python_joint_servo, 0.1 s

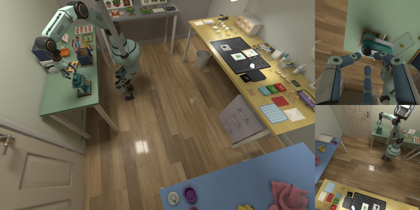R joints -63 37 61 -9 77 162, 280 540 1045, 1 1 -100, -12 -99 -1, 35, tips 0 -26 146, 22 12 146, -22 13 146. Torso joints 238. Base. Camera -257 1324 1760, -9 -50 -86, -99 16 1
arm.servo_j([-1.102, 0.646, 1.070, -0.155, 1.343, 2.823])
arm.gripper.move(0.035)
arm.move_thumb(0.000, -0.026, 0.146)
arm.move_index(0.022, 0.012, 0.146)
arm.move_middle(-0.022, 0.013, 0.146)
torso.move(0.238)
base.move(0.000, 0.000, 0.000)

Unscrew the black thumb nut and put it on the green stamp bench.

arm.servo_j([-1.102, 0.646, 1.075, -0.156, 1.338, 2.868])
arm.gripper.move(0.036)
